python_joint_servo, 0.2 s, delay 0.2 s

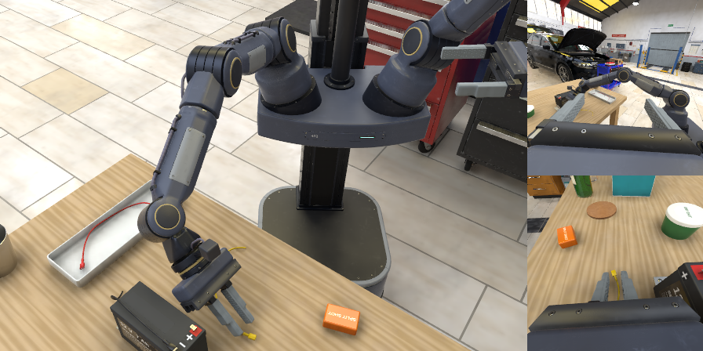R joints 12 68 -14 40 49 58 82, 752 -238 27, 46 61 -64, 82 -57 5, 21. L joints 18 20 10 90 60 91 68, 454 122 353, -4 -100 -7, -100 4 0, 110. Torso joints 486. Camera 1191 -189 779, -74 -2 -68, -3 100 0
right.servo_j([0.204, 1.187, -0.244, 0.696, 0.862, 1.013, 1.427])
right.gripper.move(0.021)
left.servo_j([0.312, 0.348, 0.168, 1.578, 1.055, 1.586, 1.190])
left.gripper.move(0.110)
torso.move(0.486)

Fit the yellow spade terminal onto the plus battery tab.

right.servo_j([0.199, 1.221, -0.242, 0.668, 0.863, 0.994, 1.438])
left.servo_j([0.313, 0.346, 0.168, 1.579, 1.055, 1.587, 1.189])
